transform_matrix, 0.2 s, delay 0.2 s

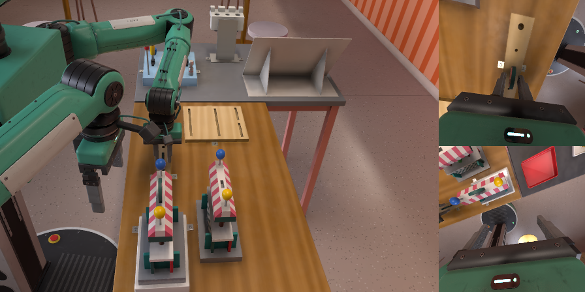R 392 -274 357, 0 0 -100, 0 -100 0, 110. L 415 115 82, -1 0 -100, -98 -18 0, 26. Base. Camera 604 -783 890, -2 77 -63, 99 8 7
right matrix: 1.000 0.000 -0.002 0.392 0.000 -1.000 0.001 -0.274 -0.002 -0.001 -1.000 0.357; gripper: 0.110
left matrix: 0.177 -0.984 -0.005 0.415 -0.984 -0.177 0.003 0.115 -0.004 0.005 -1.000 0.082; gripper: 0.026
base: 0.000 0.000 0.000

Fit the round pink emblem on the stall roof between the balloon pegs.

right matrix: 1.000 0.000 -0.002 0.392 0.000 -1.000 0.000 -0.274 -0.002 0.000 -1.000 0.357
left matrix: 0.177 -0.984 -0.004 0.414 -0.984 -0.177 0.002 0.115 -0.003 0.004 -1.000 0.069
